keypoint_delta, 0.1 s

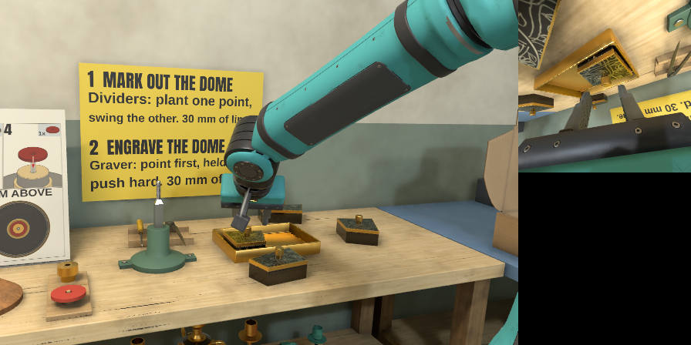R -4 262 888, -1 71 71, -100 0 -2, 44. Camera 338, 1 19 98, 100 -5 0

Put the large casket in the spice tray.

R546487515471499508473498487
